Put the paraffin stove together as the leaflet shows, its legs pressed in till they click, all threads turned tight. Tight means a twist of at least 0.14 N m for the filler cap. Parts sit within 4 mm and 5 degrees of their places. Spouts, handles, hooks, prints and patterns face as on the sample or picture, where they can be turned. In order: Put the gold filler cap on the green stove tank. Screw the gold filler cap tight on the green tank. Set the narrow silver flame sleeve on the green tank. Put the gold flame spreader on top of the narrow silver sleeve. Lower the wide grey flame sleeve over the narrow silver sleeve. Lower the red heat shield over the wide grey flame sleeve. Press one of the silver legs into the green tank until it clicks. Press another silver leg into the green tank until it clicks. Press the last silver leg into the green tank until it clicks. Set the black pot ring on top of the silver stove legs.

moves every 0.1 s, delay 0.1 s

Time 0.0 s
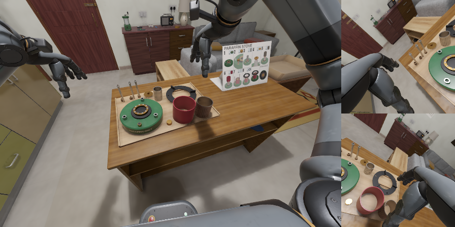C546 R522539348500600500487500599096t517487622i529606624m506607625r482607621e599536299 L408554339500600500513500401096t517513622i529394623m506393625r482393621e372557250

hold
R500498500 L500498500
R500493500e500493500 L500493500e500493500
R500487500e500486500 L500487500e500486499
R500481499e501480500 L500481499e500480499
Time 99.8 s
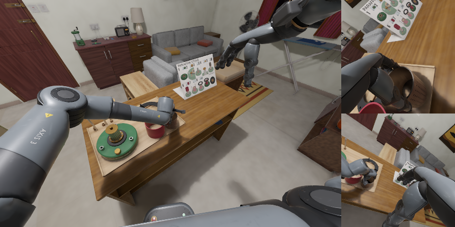C546 R545539333500600501463499593096t517487622i529606623m506607625r482607621e618538270 L496636374499600500491500400085t516503624i528400625m506404625r487460562e426548303

L500482500
L500469500t501486502i500505502r500499497e495478499
L500458499e495470498
L500452499e493469496
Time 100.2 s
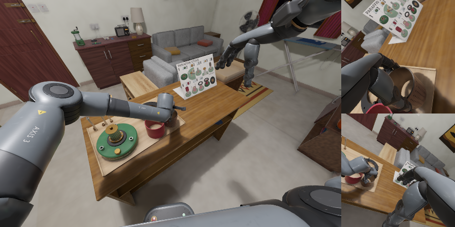C547 R545539333500600500463499593096t517487622i529606623m506607625r482607621e618538270 L496629374499600500491500400084t516503624i528401626m506404625r487459559e425543302

L497451498e490471494
L484456493r500499499e479471489
L469465486e468475484
L460475481e462480479
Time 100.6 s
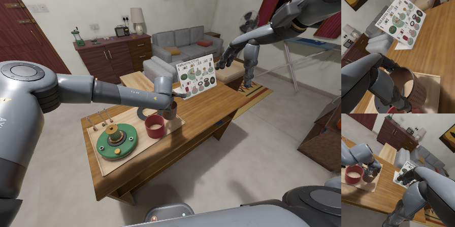C546 R545539333500600501463499593096t517487622i529606623m506607625r482607621e618538270 L493609373499600500491500400084t516503624i528401626m506404625r487458557e419530299

L455480479e460484475
L453484479e459487471
L454486479e461489468
L454488479e463490464
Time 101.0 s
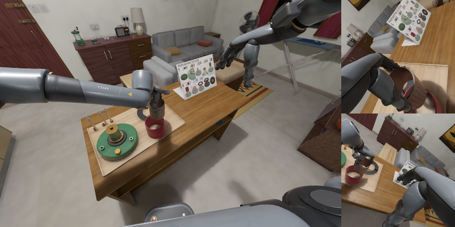C546 R545539333500600501463499593096t517487622i529606623m506607625r482607621e618539270 L475599364499600500491500400084t516503624i528401626m506404625r486458556e402523288

L453489479500501500500e466492461
L452490478e469494459
L452490478
L452492478
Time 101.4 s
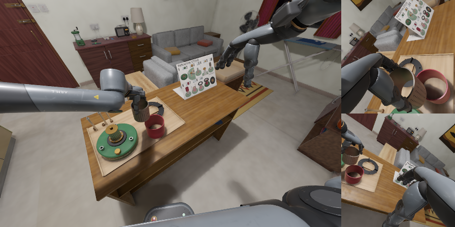C546 R545539333500600500463499593096t517487622i529606623m506607625r482607621e618538270 L454594355500600501490501400084t516503624i528401626m506404625r486458556e386519271

L453493478
L453494479
L454496479
L458500481
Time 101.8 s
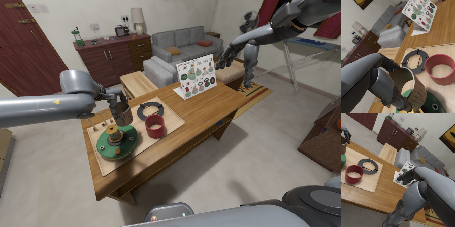C546 R545539333500600501463499593096t517487622i529606623m506607625r482607621e618538270 L433591345500600501490501400084t516503624i528401626m506404625r486458556e376520250

L464503484
L477508489
L488510495500500500500
L495507499
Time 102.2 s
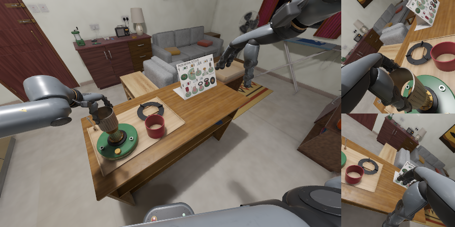C546 R545539333500600501463499593096t517487622i529606623m506607625r482607621e618538271 L418592338500600501490501400084t516503624i528401626m506404625r486458556e373523236

hold
Lt502485502
hold
L500500500
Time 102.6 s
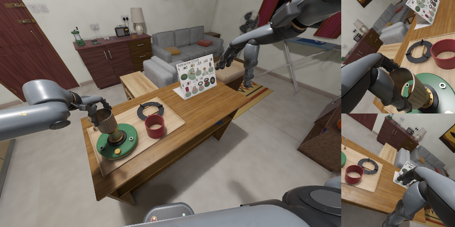C546 R545539333500600501463499593096t517487622i529606623m506607625r482607621e618538270 L416594337500600501490501400084t516503624i528401626m506404625r486458556e373523235

L500505501501500497500
L500512501501500495500
L499523500
L500531500501500499500
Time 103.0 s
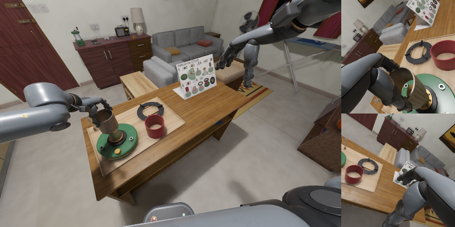C546 R545539333500600501463499593096t517487622i529606623m506607625r482607621e618538270 L416597338504600501490502400084t517503624i528401626m506404625r486458556e372524235

L501535500
L500533500e500504513
L500526500e500504511
L500517500
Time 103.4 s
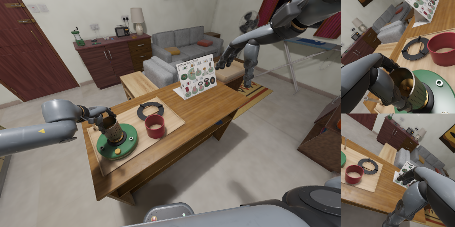C546 R545539333500600501463499593096t517487622i529606623m506607625r482607621e618538270 L416611338504600502490502401084t517503624i528401626m506404625r486458556e372526240

L500510499
hold
hold
hold
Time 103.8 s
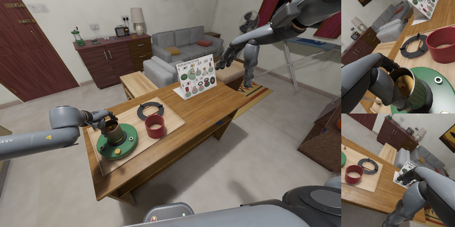C546 R545539333500600501463499593096t517487622i529606623m506607625r482607621e618538270 L416616338504600502490503401084t517503624i528401626m506404625r486458556e372528242

L500500499t500486502i500504501
L500502500
L500504500
L500504500
L500504500
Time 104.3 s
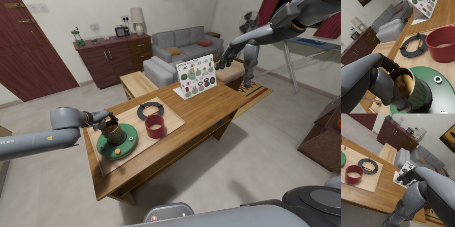C546 R545539333500600501463499593096t517487622i529606623m506607625r482607621e618538270 L416618338504600502490503401084t517503624i528401626m506404625r486458556e372528243

L500504500
L499504500
L499504500
L500505500
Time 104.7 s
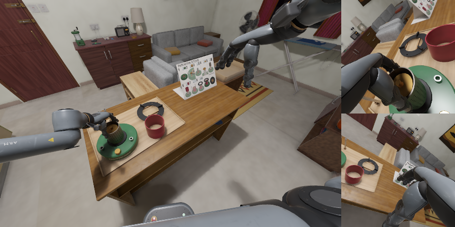C546 R545539333500600501463499593096t517487622i529606623m506607625r482607621e618538270 L416620338504600502490503401084t517503624i528401626m506404625r486458556e372529243

L501505500500500499500
L501504499
L500504499
L500503500
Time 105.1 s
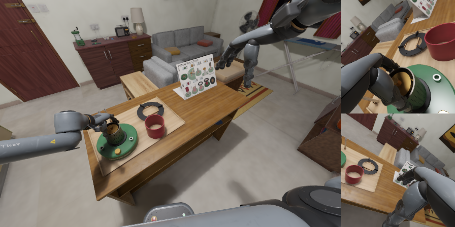C546 R545539333500600501463499593096t517487622i529606623m506607625r482607621e618538270 L416622338505600502490503401084t517503624i528401626m506404625r486458556e372530244

hold
L500499500
hold
hold
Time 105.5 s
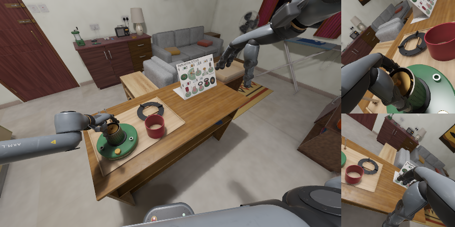C546 R545539333500600501463499593096t517487622i529606623m506607625r482607621e618538270 L416622338505600502490503401084t516503624i528401626m506404625r486458556e372530244

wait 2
L500500500
Lt500493501i500502500m500504500
L500499500t500499500i500499500m500500501
Lt500501500m500499500
L500499500t500501500i500498499m500498500
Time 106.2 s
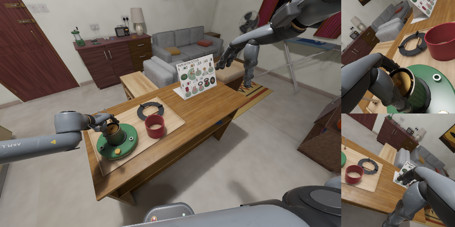C546 R545539333500600501463499593096t517487622i529606623m506607625r482607621e618538270 L416622338505600502490503401086t516505624i528401626m506403625r486458556e372530244

L500495500t500501500i500497499m500498499
L500488499t500501500m500497500
L500485499t501502500i500496499m500497500
L500485500t501503499i500495498m500494500r500501503
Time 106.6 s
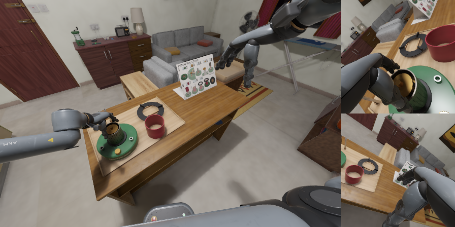C546 R545539333500600501463499593096t517487622i529606623m506607625r482607621e618538270 L416618338505600502490503401090t516507624i528400626m506401625r486458556e372529243

L500488500i500496499r500502506
Lt500503499r500502508
L500499500
Lr500500505
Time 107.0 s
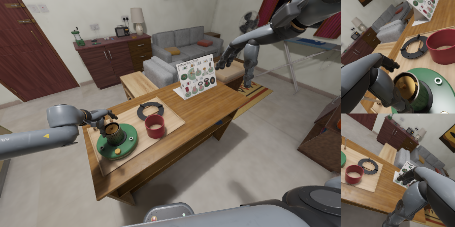C546 R545539333500600501463499593096t517487622i529606623m506607625r482607621e618538270 L416615338505600502490503401096t517510623i529397625m506396625r487460563e372528241

hold
L502497501t500490501i500505500m500505500
L506492504t500485501i499511500m500510500
L514490509500500501500t500485501i499511500m500511500
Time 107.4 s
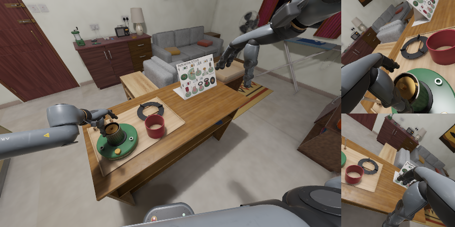C546 R545539333500600501463499593096t517487622i529606623m506607625r482607621e618538270 L417614338505600502490503401091t517506623i528400626m506398625r487460566e372528241

L524492515t500488500m500511500
L529496519499500501500t500488500i499506499m500512500
L531499520t500486500i499510500m500512500
L532501520500500501500t500487500i499511500m500512500e512500535
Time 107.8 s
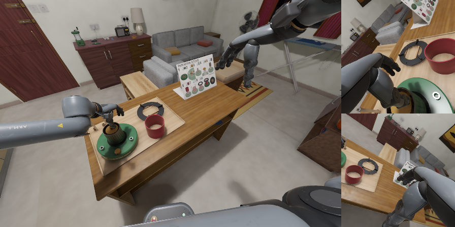C546 R545539333500600501463499593096t517487622i529606623m506607625r482607621e618538270 L427611345504600501490502400061t517490624i527411625m506412625r487460566e374527250

L532502519t500490500i499511500m500512500
L531503519500500501500t500497500i499511500m500512500
L532504520500500501500t500499500i500505500m500506500
L532505520500500501500t500498500i499506500m500505500
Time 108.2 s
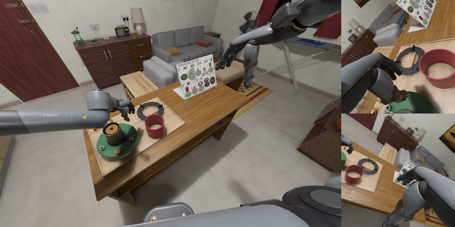C546 R545539333500600501463499593096t517487622i529606623m506607625r482607621e618538270 L441612354502600501490501400037t517479624i526425625m506427625r487460566e380528266

L531506519500500501500t500498499i500502499m500502499
L531508519500500501500t500493499i500505499m500504499r500500498e523506530
L531509519t500499500i500501500m500501500r500500501e524506528
L530509519500500501500t500495500i500503500m500503500r500500499e525508526
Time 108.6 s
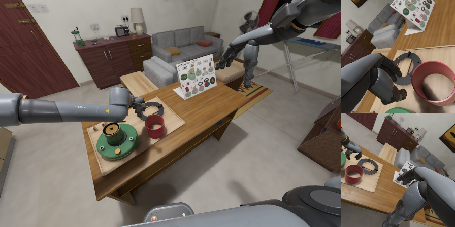C546 R545539333500600501463499593096t517487622i529606623m506607625r482607621e618538270 L455615363501600500490500400029t517475623i526430624m506431624r487460566e389532280

L530510519t500502500i500500501m500499500r500500501e527510525
L529513519500499501500m500499500
L526516517i500499500
L519517512
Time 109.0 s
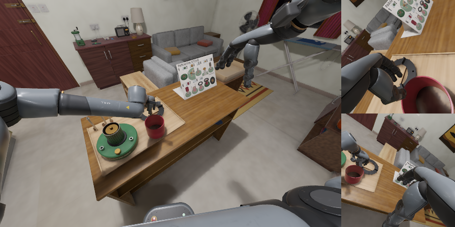C546 R545539333500600501463499593096t517487622i529606623m506607625r482607621e618538270 L468621371499600499491499400029t517476623i526430625m506431624r487460566e401536291

L510516506
L503510502
L501505500
hold
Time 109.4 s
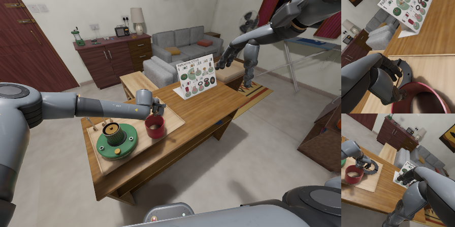C546 R545539333500600501463499593096t517487622i529606623m506607625r482607621e618538270 L472626374499600500491500400030t517477623i526430625m506430624r487460566e407541295

hold
hold
L500503500500501500500t500496500i500505500m500505500
L500508500
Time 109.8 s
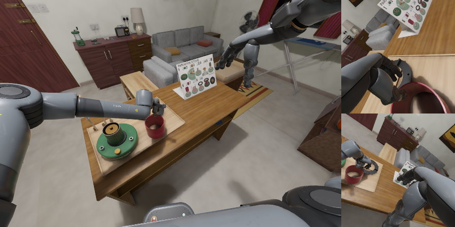C546 R545539333500600501463499593096t517487622i529606623m506607625r482607621e618538270 L472627374499600500491500400030t517477623i526430625m506430624r487460566e407541295

L500511500m500505500
L500512500t500497500i500505500m500505500e503504502
L500510500t500497500i500505500m500505500
L500506500i500505500m500505500
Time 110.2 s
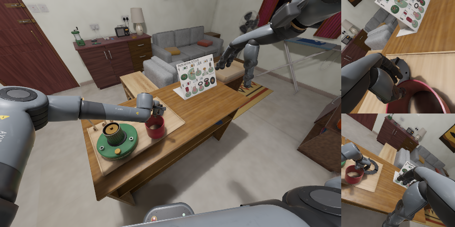C546 R545539333500600501463499593096t517487622i529606623m506607625r482607621e618538270 L473632374499600500490500400019t517472623i525436625m506437625r487460566e408544296

L500503500t500497500i500505500m500505500
Lt500497500i500505500m500505500
Lt500497500i500505500m500505500
Lt500497501i499505500m500505500
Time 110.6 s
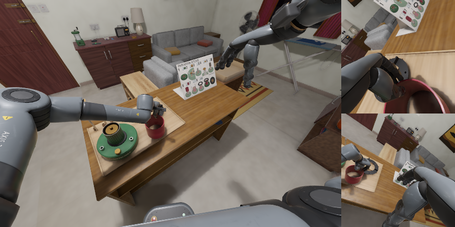C546 R545539333500600501463499593096t517487622i529606623m506607625r482607621e618538270 L473633374499600500490500400010t517469623i524442625m506443625r487460566e408545296

Lt500496501i499505500m500505500
Lt500496500i500505500m500504500
Lt500494500
Lt500494500
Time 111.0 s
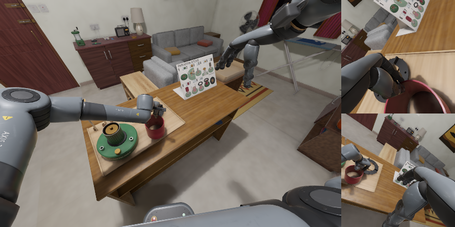C546 R545539333500600501463499593096t517487622i529606623m506607625r482607621e618538270 L473633374499600500490500400001t517465624i524447625m506448625r487460566e408545296

Lt500493498i500504498m500504498
Lt502479491i499512495m500511494r500500498
L499497501497500501500t505467483i499518491m500517490r500500497
L500492501495500501500t506464480i498520490m500518488
